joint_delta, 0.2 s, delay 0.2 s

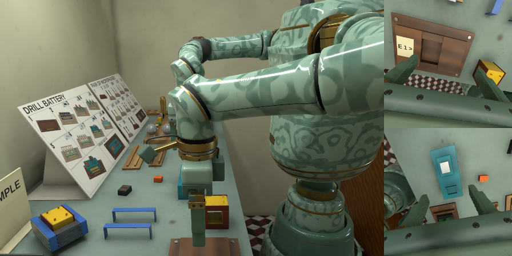R joints 97 -5 -99 86 119 -97 30, 407 98 927, 0 1 -100, 100 0 0, 76. L joints 90 83 -97 119 109 -92 65, 379 400 901, 0 0 -100, 0 -100 0, 110. Torso joints 311. Base. Camera 366 833 1198, 4 -96 -29, -100 -4 -3

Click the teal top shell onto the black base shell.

R476472495456476510483500 L500500500500500501499500 B500500500
